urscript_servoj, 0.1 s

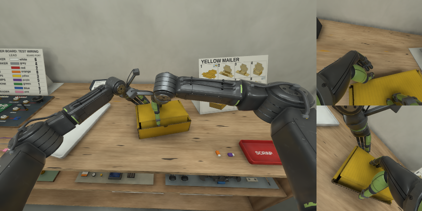R joints 96 22 -90 100 62 -81 75, 518 -10 101, -3 0 -100, 99 10 -3, 96, tips 15 -12 123, 21 105 124, 4 110 124, -13 107 122, -28 104 102. L joints 74 24 -67 69 69 -58 73, 654 37 60, -6 -68 -73, -93 -22 28, 9, tips 15 -34 125, 21 -58 125, 4 -58 125, -13 -59 122, -27 -61 110. Torso joints 303. Base. Head -2 39. Camera 108 -3 483, 78 -3 -63, -4 -100 0
servoj([1.6754, 0.3798, -1.5720, 1.7432, 1.0824, -1.4120, 1.3076]) # right
rq_move(0) # right
set_thumb([0.015, -0.012, 0.123]) # right
set_index([0.021, 0.105, 0.124]) # right
set_middle([0.004, 0.110, 0.124]) # right
set_ring([-0.013, 0.107, 0.122]) # right
set_little([-0.028, 0.104, 0.102]) # right
servoj([1.2843, 0.4130, -1.1649, 1.1987, 1.1963, -1.0181, 1.2694]) # left
rq_move(230) # left
set_thumb([0.015, -0.034, 0.125]) # left
set_index([0.021, -0.058, 0.125]) # left
set_middle([0.004, -0.058, 0.125]) # left
set_ring([-0.013, -0.059, 0.122]) # left
set_little([-0.027, -0.061, 0.110]) # left
set_torso([0.303])
set_base([0.000, 0.000, 0.0000])
set_head([-0.0372, 0.6792])

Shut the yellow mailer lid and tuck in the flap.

servoj([1.6570, 0.3818, -1.5797, 1.7428, 1.0801, -1.4059, 1.3104]) # right
set_index([0.021, 0.106, 0.124]) # right
set_middle([0.004, 0.105, 0.126]) # right
servoj([1.2844, 0.4132, -1.1647, 1.1996, 1.1952, -1.0173, 1.2704]) # left
rq_move(232) # left
set_thumb([0.015, -0.035, 0.124]) # left
set_base([0.000, 0.000, -0.0001])
set_head([-0.0358, 0.6792])
